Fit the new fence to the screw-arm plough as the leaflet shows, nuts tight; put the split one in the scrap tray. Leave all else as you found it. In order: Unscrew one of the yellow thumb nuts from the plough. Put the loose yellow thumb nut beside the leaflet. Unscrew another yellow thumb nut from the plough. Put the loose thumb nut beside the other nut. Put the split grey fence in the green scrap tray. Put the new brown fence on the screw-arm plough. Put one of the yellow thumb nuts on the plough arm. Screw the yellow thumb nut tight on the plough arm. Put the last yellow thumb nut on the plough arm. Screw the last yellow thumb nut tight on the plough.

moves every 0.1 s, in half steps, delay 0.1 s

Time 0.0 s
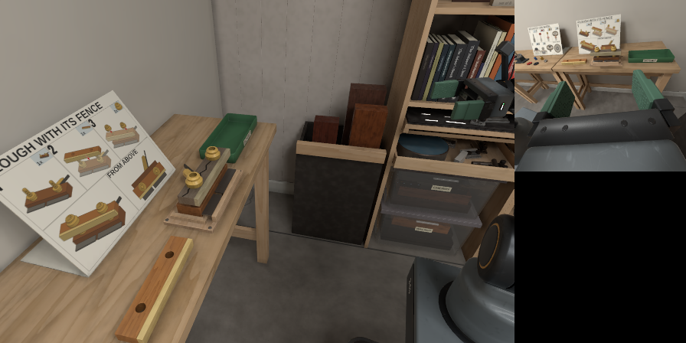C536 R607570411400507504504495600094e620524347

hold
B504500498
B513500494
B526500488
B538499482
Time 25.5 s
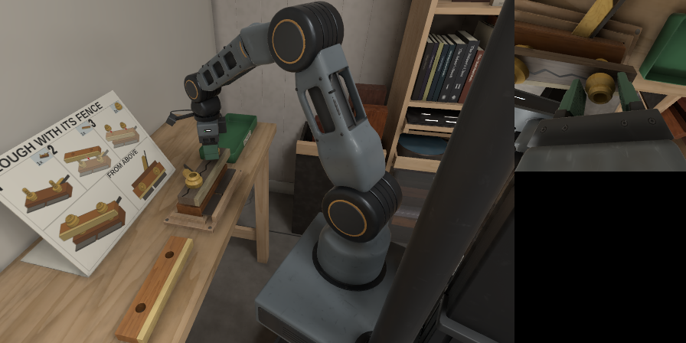C536 R469617436500600500523500597052e524530385

R500500500500570500500
hold
R500500500500504500500
hold
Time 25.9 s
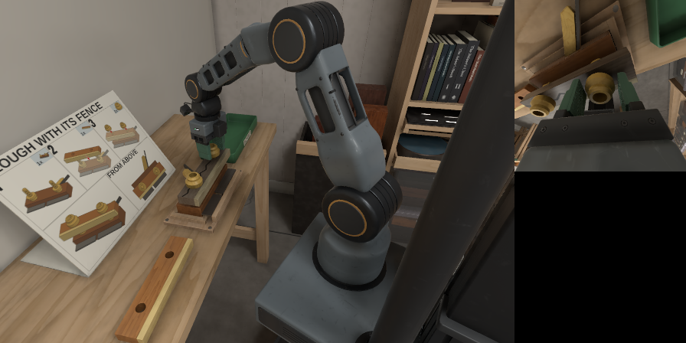C536 R469617436500600500552501585052e524530385

hold
R500500500500494500478
R500500500501484498500
R500500500500446500500
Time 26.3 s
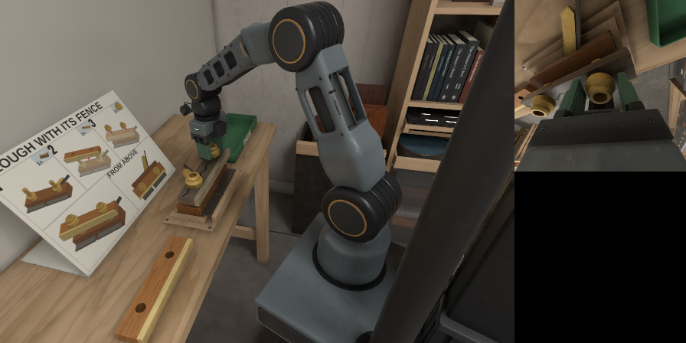C536 R469617436500600500550500587052e524530385

R500500500500404500500
R500500500500382500500
R500500500500380500500
R500500500499380502500
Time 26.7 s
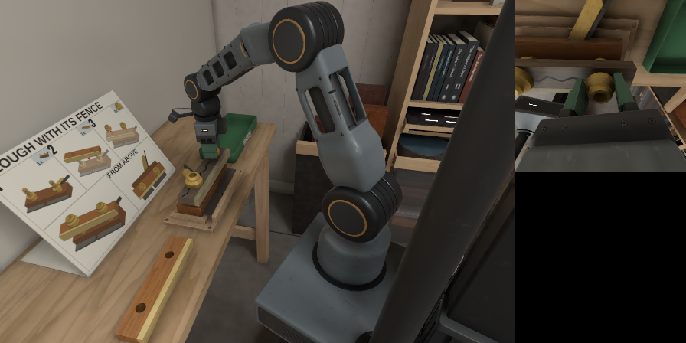C536 R469617436500600501472500596042e524530384

R500500500499378502500
R500500500500378500500
R500500500498380499500
R500500500498380499500
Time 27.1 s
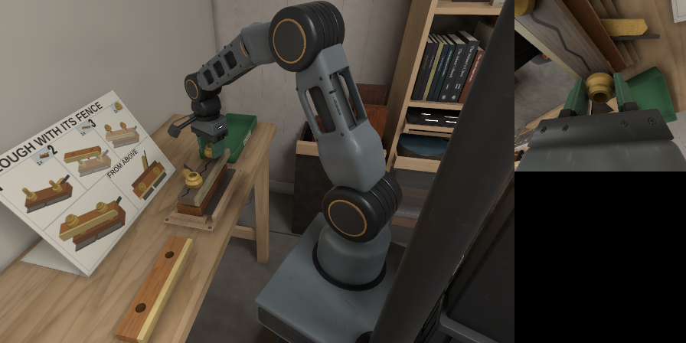C536 R469617436500600500407500538042e524530384

R500500500500378500500
R500500500500378500500
R500500500498380499500
R500500500500380500500
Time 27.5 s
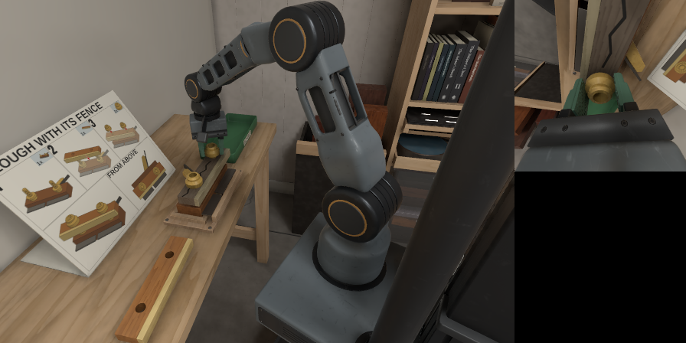C536 R469617436500600500413500451042e524530384

R500500500500378500500
R500500500500378500500
R502500501500380500500
R502500501500380500500
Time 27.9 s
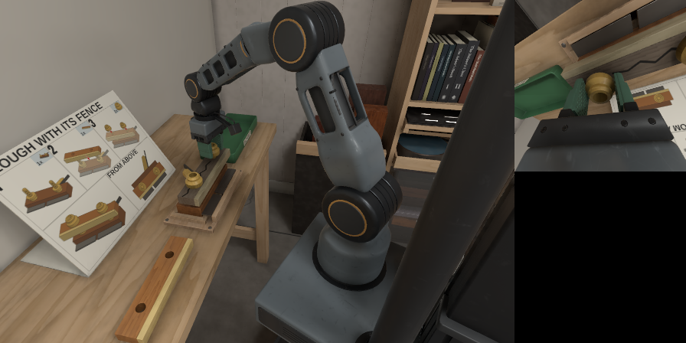C536 R469617436499600500473500404042e524530384

R502500501500380500500
R500500500500378500500
R500500500500378500500
R500500500500380500500
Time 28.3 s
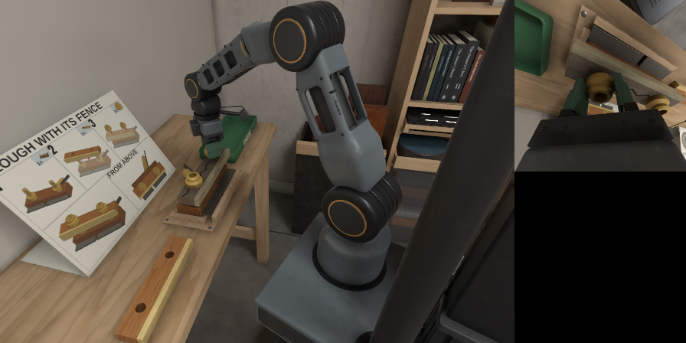C536 R469616436499600500567501426042e524530384

R502500501500380500500
R502502501500380500500
R502502501500378500500
R500502500498378499500
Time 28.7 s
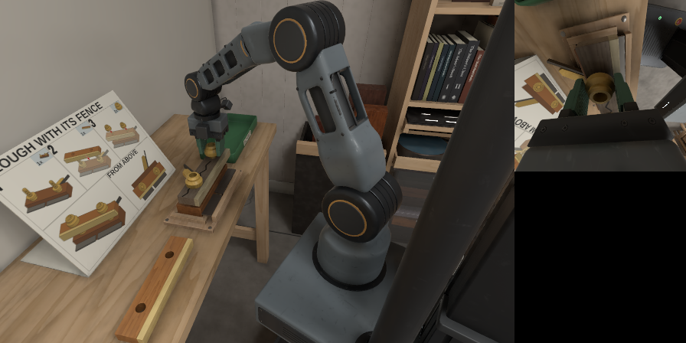C536 R469616436499600500600501495042e524529384

R500502500501388498500
R500502500500430500500
R500502500500474500500
hold
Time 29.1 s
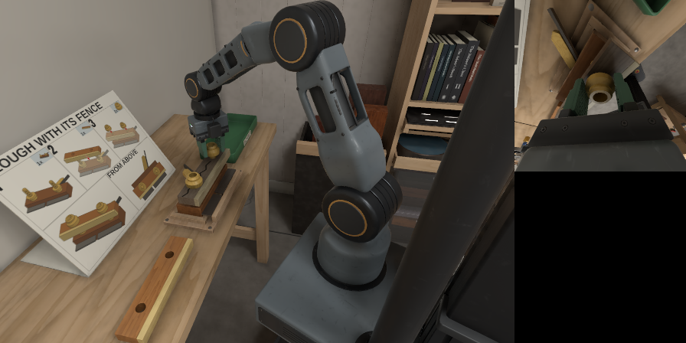C536 R469616436499600500583500556042e524529384

hold
R502502501500504500510
R502502501500516500500
R502502501501554498500
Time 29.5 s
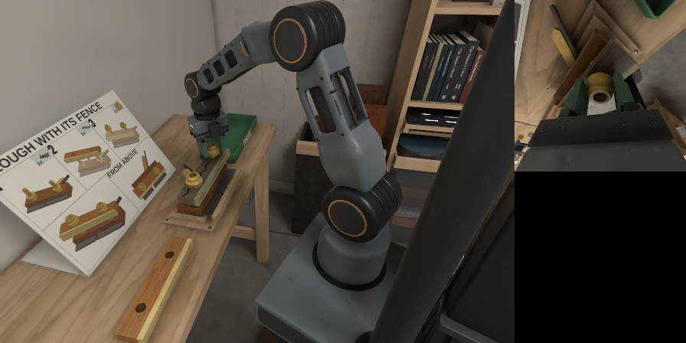C536 R469616436499600500583500555042e524529384

R500502500501594498500
R500502500500616500500
R500500500500618500500
R500500500500618500500
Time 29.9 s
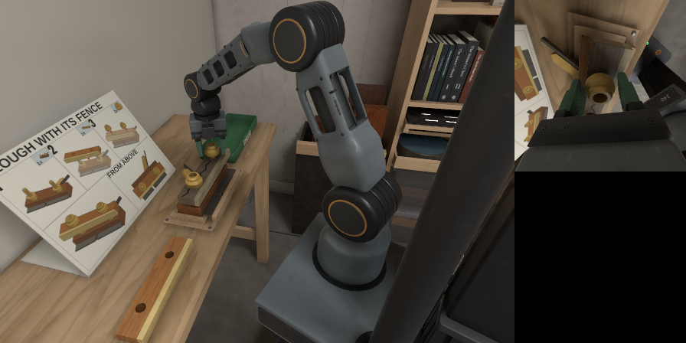C536 R469617436500600500599500490052e524530384

R500500500500616500500
R500500500500616500500
R500498500500618500500
R500498500500618500500
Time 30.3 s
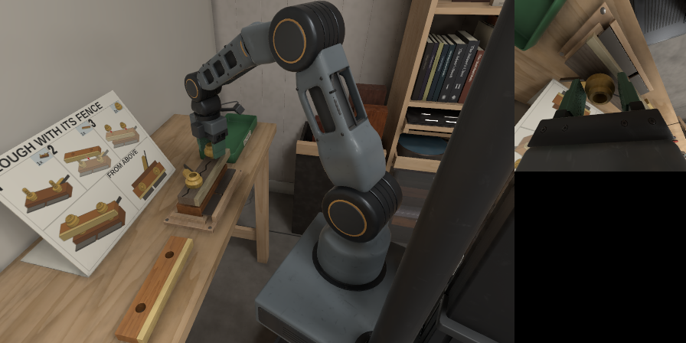C536 R469617436500600500557500418052e524530384

R500500500501618498500
R500500500501616498500
R499500502500616500500
R500500500502616501500
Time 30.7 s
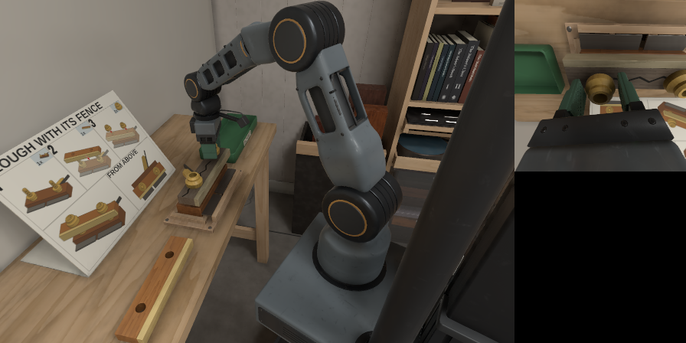C536 R469616436500600500473500404052e524530384

R500500500500618500500
R500500500500618500500
R500500500500616500500
R500500500500616500500
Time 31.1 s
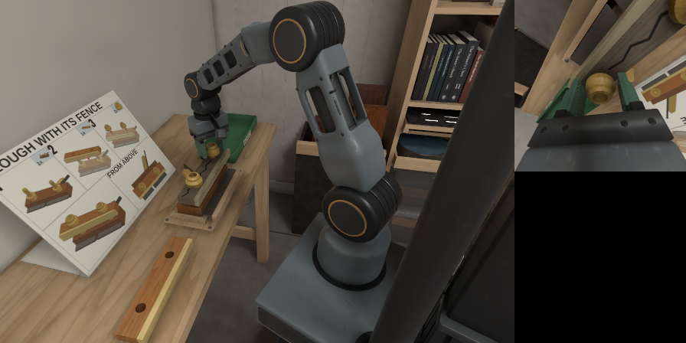C536 R469616436500600500405500469052e524530384

R500500500500616500500
R500500500500618500500
R500500500501618498500
R500500500501616498500
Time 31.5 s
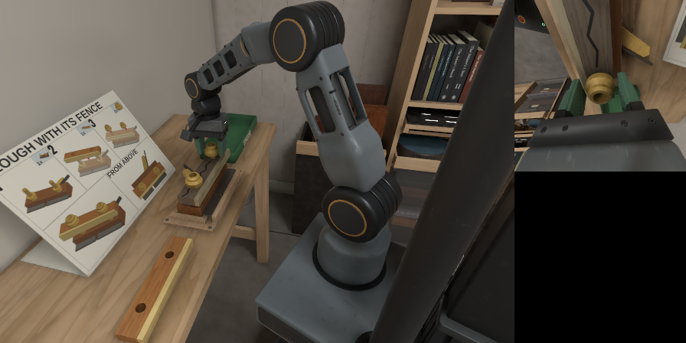C536 R469616436500600500415500553052e524530384

R500500500502608501500
R500500500502568501500
R500500500500526500500
hold
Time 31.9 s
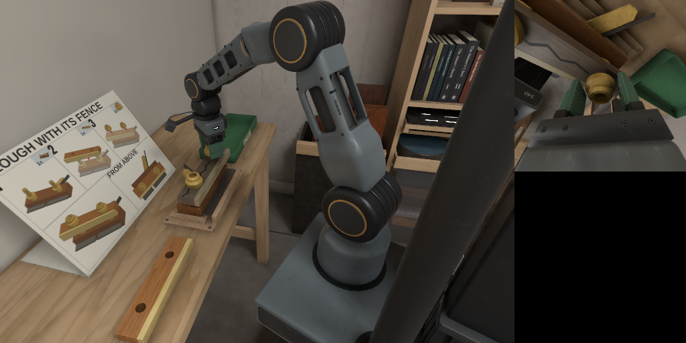C536 R469616436500600500453500588052e524530384

hold
R500500500500494500477
R500500500500484500500
R500500500500446500500
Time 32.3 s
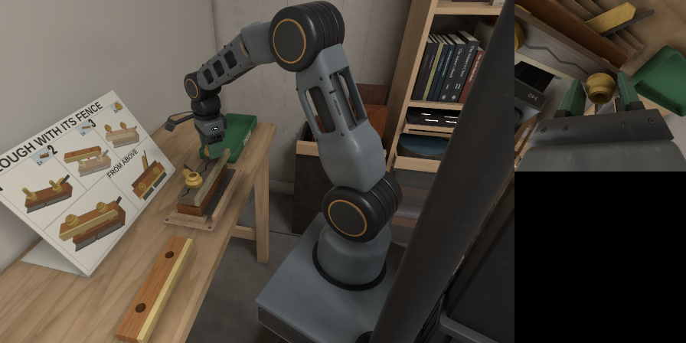C536 R469617436500600500450500587052e524530384

R500498500500406500500
R500498500500388500500
R500498500500384500500
R500498500498382499500
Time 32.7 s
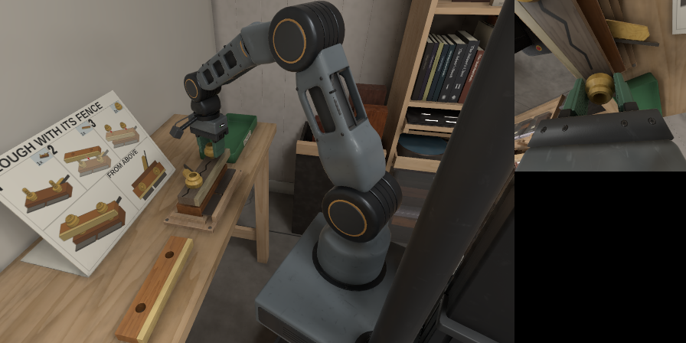C536 R469616436500600501407500536042e524530384

R500498500498382499500
R500500500500382500500
R500500500500384500500
R500500500498384499500
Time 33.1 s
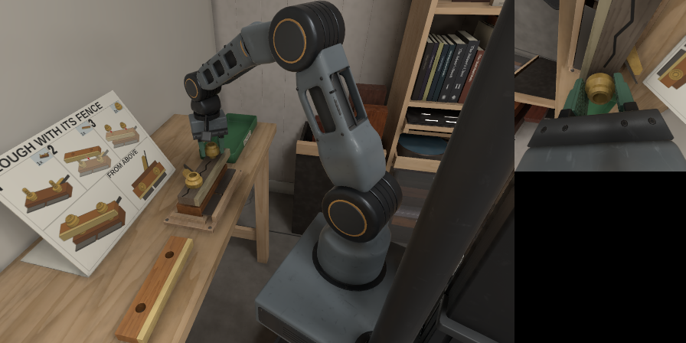C536 R469616436500600501412500452042e524530384

R500500500498384499500
R500500500500382500500
R502500501500382500500
R502500501498382499500
